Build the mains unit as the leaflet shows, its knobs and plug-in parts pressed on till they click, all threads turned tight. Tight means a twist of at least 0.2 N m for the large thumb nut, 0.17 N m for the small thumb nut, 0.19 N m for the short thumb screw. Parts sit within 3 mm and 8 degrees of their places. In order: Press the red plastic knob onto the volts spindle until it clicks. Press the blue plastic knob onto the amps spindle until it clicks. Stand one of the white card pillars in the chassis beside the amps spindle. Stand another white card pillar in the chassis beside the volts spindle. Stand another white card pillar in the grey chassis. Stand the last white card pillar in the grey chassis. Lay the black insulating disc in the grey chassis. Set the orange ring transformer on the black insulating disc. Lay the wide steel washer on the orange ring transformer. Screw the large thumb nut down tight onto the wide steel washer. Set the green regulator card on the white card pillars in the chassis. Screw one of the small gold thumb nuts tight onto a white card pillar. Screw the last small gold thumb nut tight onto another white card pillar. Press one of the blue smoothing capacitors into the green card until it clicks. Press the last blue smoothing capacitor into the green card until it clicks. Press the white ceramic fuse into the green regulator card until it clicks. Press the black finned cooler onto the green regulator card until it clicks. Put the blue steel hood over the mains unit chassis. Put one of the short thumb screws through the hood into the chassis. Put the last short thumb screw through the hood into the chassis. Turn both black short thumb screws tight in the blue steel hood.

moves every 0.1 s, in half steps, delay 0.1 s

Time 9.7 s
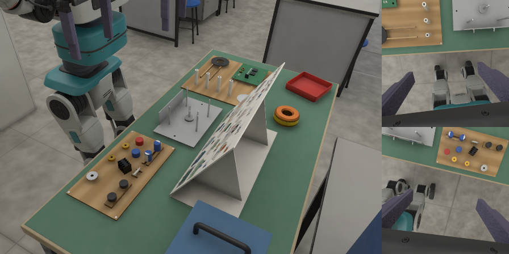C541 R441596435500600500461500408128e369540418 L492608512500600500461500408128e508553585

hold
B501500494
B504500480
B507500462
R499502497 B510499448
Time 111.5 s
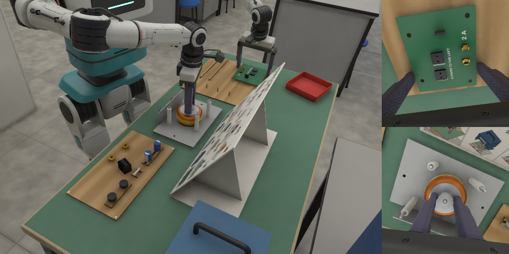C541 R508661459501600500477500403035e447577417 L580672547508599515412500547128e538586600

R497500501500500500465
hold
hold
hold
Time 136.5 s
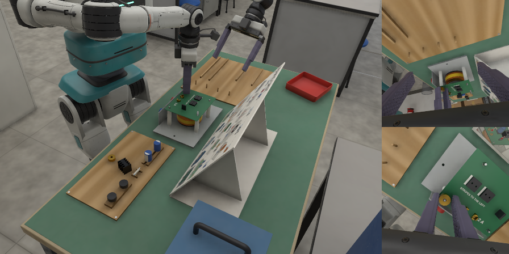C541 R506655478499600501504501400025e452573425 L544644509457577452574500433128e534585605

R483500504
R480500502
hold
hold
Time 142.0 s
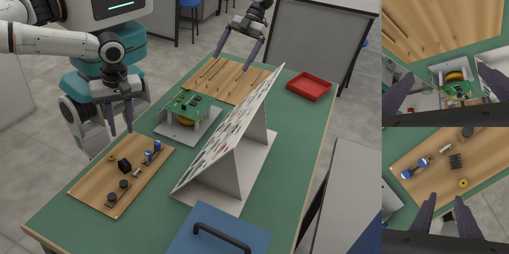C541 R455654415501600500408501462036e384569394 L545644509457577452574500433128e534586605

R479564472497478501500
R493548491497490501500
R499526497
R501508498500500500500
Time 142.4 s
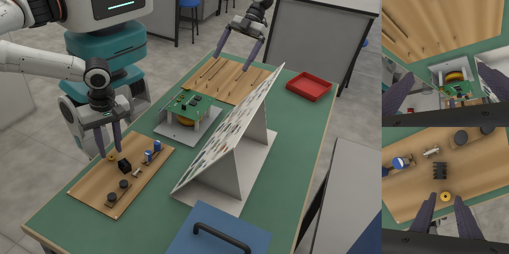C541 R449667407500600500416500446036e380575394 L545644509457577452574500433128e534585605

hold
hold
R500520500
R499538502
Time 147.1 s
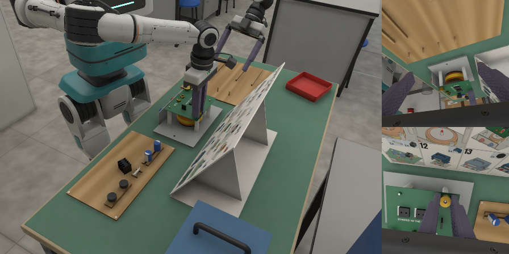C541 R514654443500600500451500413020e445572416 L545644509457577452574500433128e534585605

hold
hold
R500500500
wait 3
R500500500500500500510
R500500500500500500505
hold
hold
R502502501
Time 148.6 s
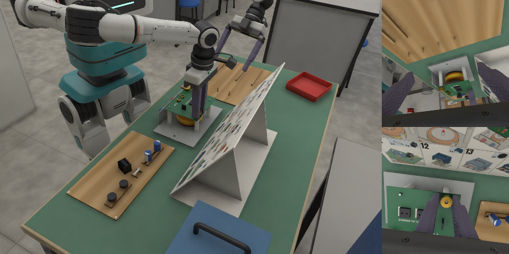C541 R514654443500600500451500413025e445573416 L545644509457577452574500433128e534585605

R476500505
R500500485
R535500467500500500500
R554500468
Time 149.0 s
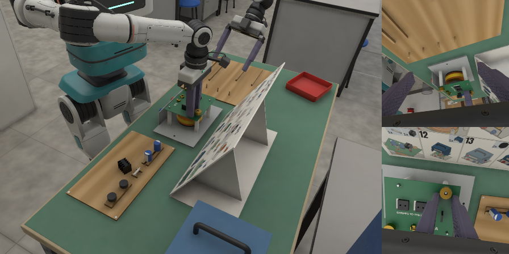C541 R510654444500600500451500413025e443572414 L545644509457577452574500433128e534585605

R541500485
R507500509
R465500531
R446500532
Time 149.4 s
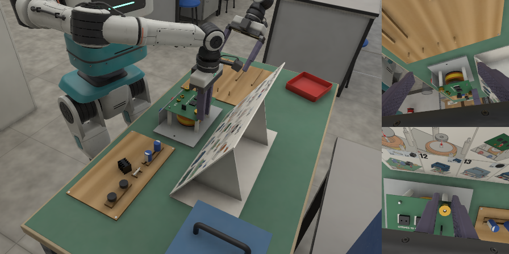C541 R517654441500600500451500413025e447574418 L545644509457577452574500433128e534586605

R456500517
R492498488
R537500468
R557502467
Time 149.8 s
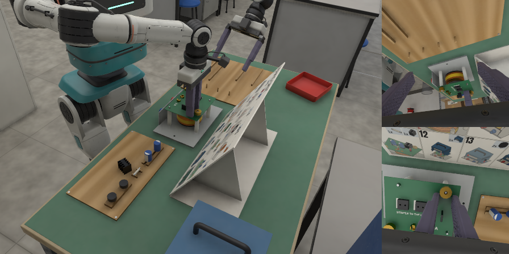C541 R511654443501600500451500413026e444573415 L545644509457577452574500433128e534586605

R541500485
R506500511
R465500531e484482487
R444500531
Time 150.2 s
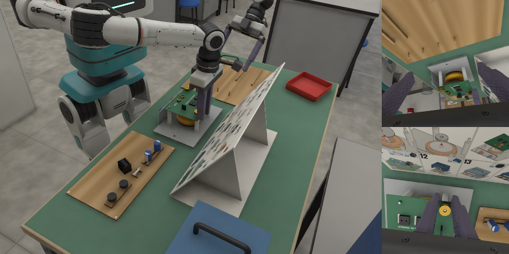C541 R517654441500600500451500413025e447574418 L545644509457577452574500433128e534586605

R456500517
R494498489
R537500468
R555502467
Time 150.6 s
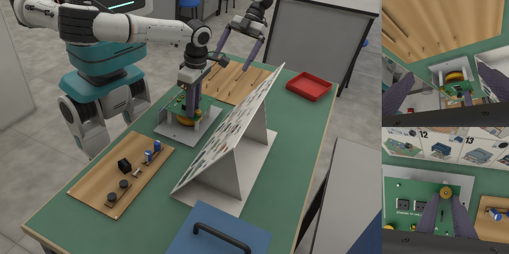C541 R510654444501600500451500413025e442572414 L545644509457577452574500433128e534585605

R538502486
R507500509
R465498531
R446498532
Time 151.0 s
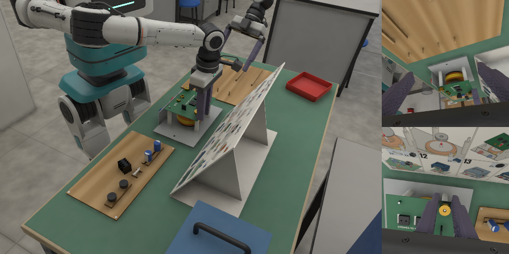C541 R517655441500600500451500413025e447574418 L545644509457577452574500433128e534585605

R458500517
R493500491
R535500467
R554500468
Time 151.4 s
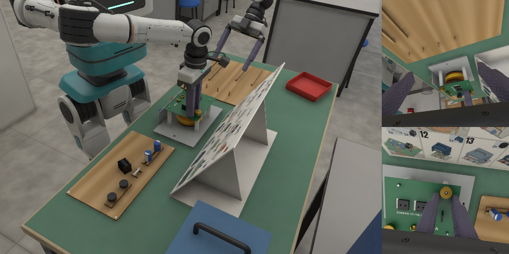C541 R510654444501600500451500413025e442572414 L545644509457577452574500433128e534585605

R541500485
R506502511
R465500531e484482487
R444500531
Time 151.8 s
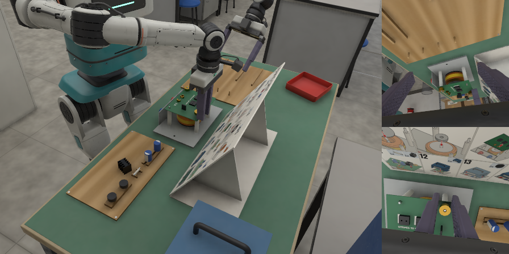C541 R516655442500600499451500413025e445573417 L545644509457577452574500433128e534585605

R456500517
R493498491
R537500468
R554502468
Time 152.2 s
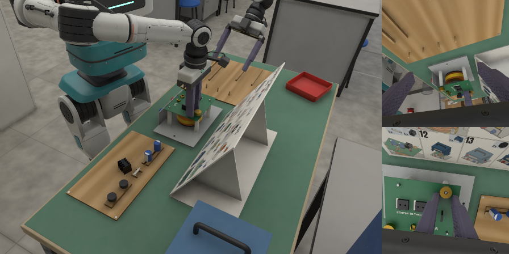C541 R511654443501600500451500413026e444573415 L545644509457577452574500433128e534585605

R539502484
R507500509
R465498531
R446498532
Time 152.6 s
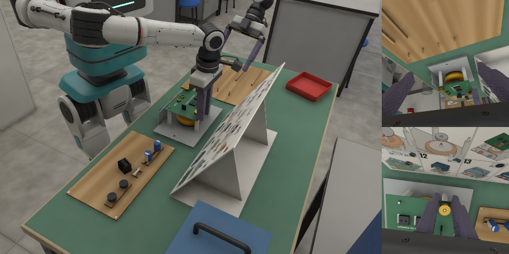C541 R517655441500600500451500413025e447574418 L545644509457577452574500433128e534585605

R459500515
R494500489
R535500467
R555500467
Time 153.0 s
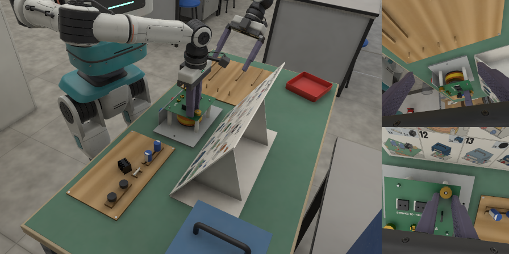C541 R511654444501600500451500413026e444573415 L545644509457577452574500433128e534585605

R541500485
R506500511
R465500533
R446500532e471478475
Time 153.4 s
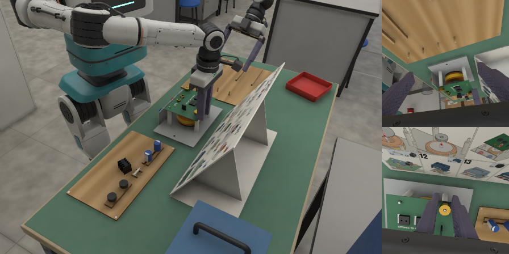C541 R517654441500600500451500413025e447574418 L545644509457577452574500433128e534585605

R458500517
R491498490
R535500467
R554502468
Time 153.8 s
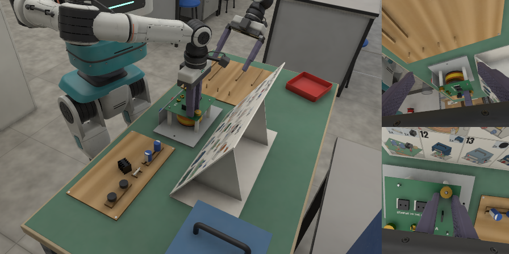C541 R511654443501600500451500413026e444573415 L545644509457577452574500433128e534585605

R542502483
R507500509
R465498533
R446498532
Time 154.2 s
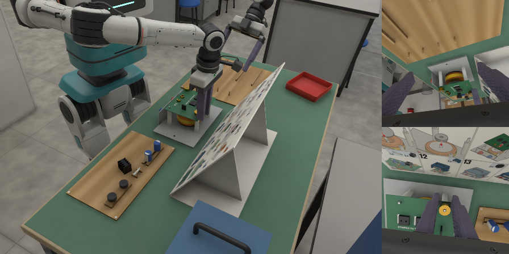C541 R517655441500600500451500413025e447574418 L545644509457577452574500433128e534585605

R459500515
R494500489
R535500467
R548500468
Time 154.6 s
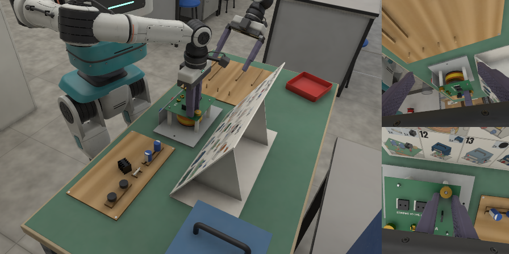C541 R510654444501600500451500413025e442572414 L545644509457577452574500433128e534585605

R517500490
R487502510
R484500513
hold
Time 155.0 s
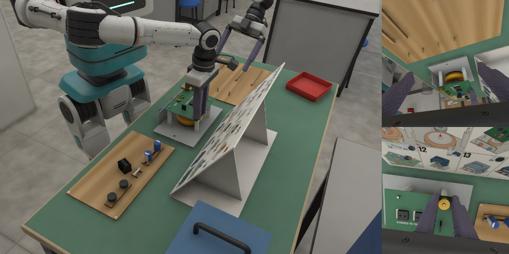C541 R514654442500600500451500413025e445573416 L545644509457577452574500433128e534585605

hold
hold
R500500500500500500475
hold
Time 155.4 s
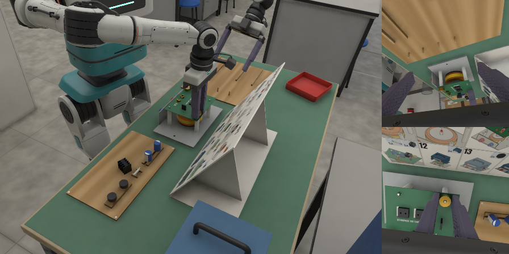C541 R514654442500600500451500413025e445573416 L545644509457577452574500433128e534585605

hold
hold
hold
hold
R500500500500516500500
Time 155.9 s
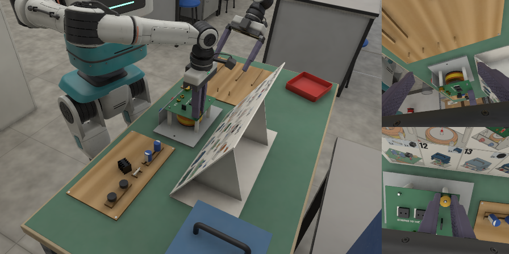C541 R514654443500600500451500413020e445573416 L545644509457577452574500433128e534585605

R500500500500558500500e502488505
R500500500500582500500
R500500500500566500500
R500500500500544500500
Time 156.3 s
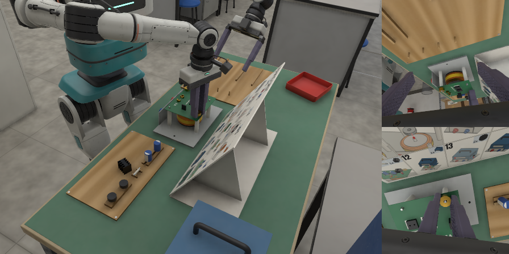C541 R514654443500600500420500440020e445571416 L545644509457577452574500433128e534586605

R500500500500536500500
R500500500500536500500
R500500500500536500500
R500500500500546500500
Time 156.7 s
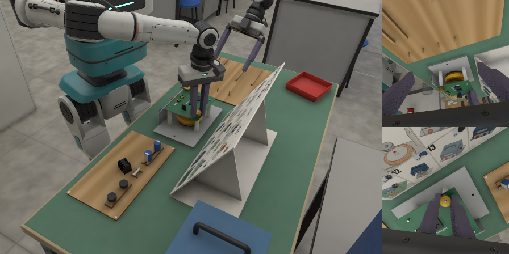C541 R514654442500600499406500465020e445571417 L545644509457577452574500433128e534586605

R500500500500574500500
R500500500500586500500e502488505
R500500500500566500500
R500500500500544500500
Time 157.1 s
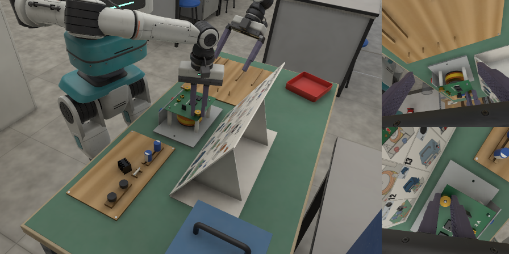C541 R514654442500600499401500517020e445569417 L545644509457577452574500433128e534585605

R500500500500536500500
R500500500500536500500
R500500500500536500500
R500500500500536500500
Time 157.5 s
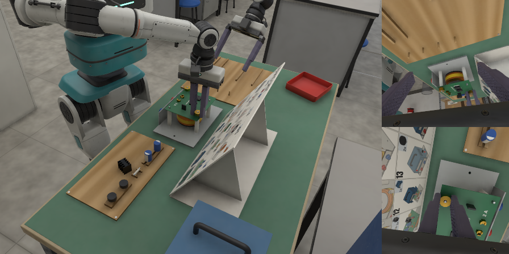C541 R514654442500600500412500547020e445568418 L545644509457577452574500433128e534585605

R500500500500534500500
R500500500500534500500e500490504
R500500500500536500500
R500500500500536500500
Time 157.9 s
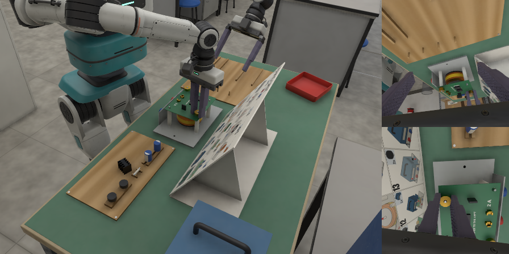C541 R514654442500600500425500566020e446567419 L545644509457577452574500433128e534585605

R500500500500534500500
R499500502500534500500
R499500502500536500500
R499500502500536500500
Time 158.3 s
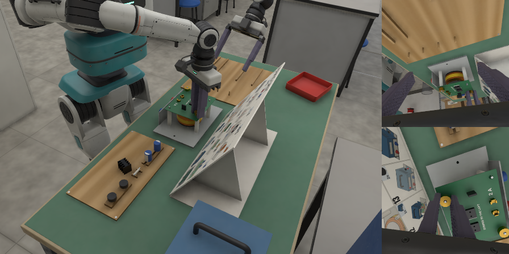C541 R514654443499600500446500584020e446566419 L545644509457577452574500433128e534585605

R500500500500534500500
R500500500500534500500
R500500500500534500500
R499500502500546500500
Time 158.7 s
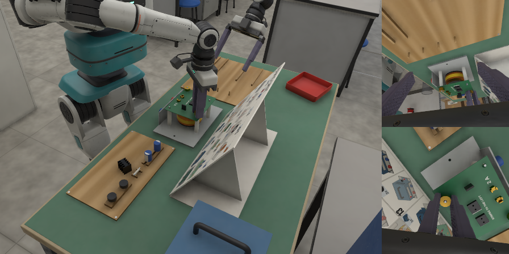C541 R514654443499600500470500595020e446565420 L545644509457577452574500433128e534585605

R499500502500574500500e502482510
R501500503500586500500
R501500503500566500500
R502500501500546500500
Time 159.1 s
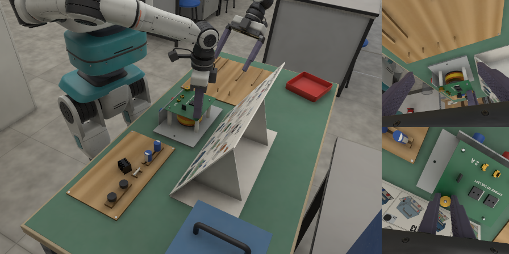C541 R514654443499600500525500597020e446562422 L545644509457577452574500433128e534585605

R500500500500536500500
R500500500500534500500
R502500501500536500500
R502500501500536500500
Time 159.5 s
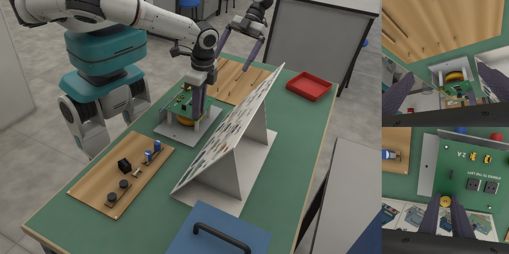C541 R514654443499600500548500588020e446561422 L545644509457577452574500433128e534585605

R502500501500536500500
R502500501500536500500
R500500500500492500500
hold
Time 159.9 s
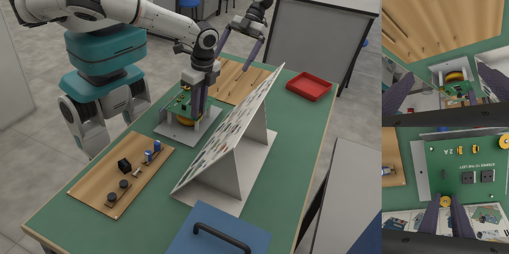C541 R514654443500600501566500575020e447560423 L545644509457577452574500433128e534585605

hold
hold
hold
R500500500500526500500
R500500500500548500500
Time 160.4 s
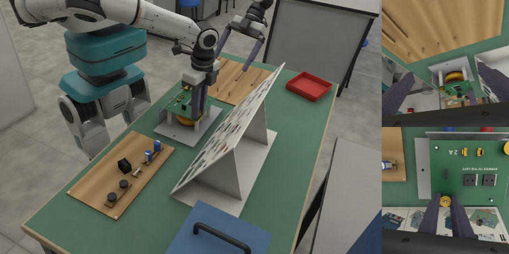C541 R514654443500600500565500576020e447560423 L545644509457577452574500433128e534585605

R500500500500538500500
hold
hold
R500500500500504500516
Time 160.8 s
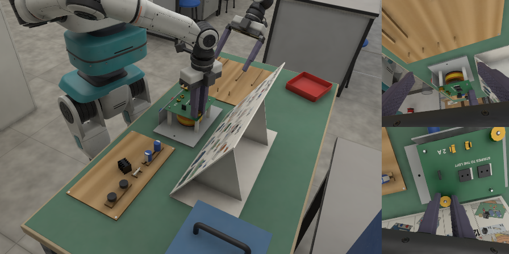C541 R514654443500600501576500565020e447559423 L545644509457577452574500433128e534585605

hold
hold
hold
R499496497500500500500
R491476490500498500500
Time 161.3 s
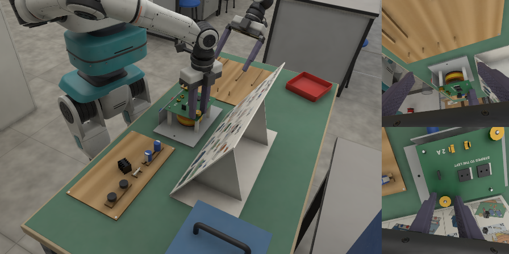C541 R514654443500600501577500564036e447559423 L545644509457577452574500433128e534585605

R477458477500496500500
R450472453500492500500
R426498428500486500500
R416514415500484500500
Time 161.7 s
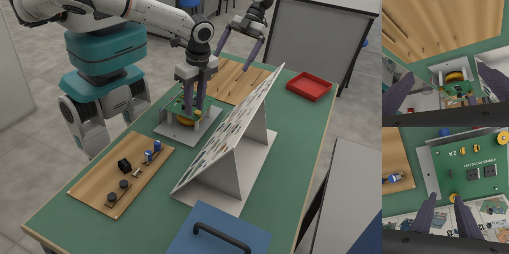C541 R506649435500600500573500568036e436554415 L545644509457577452574500433128e534585605

R414516415500484500500e418494447
R415514419500484500500e416506448
R418516421499484502500e412524446
R429528431499488502500
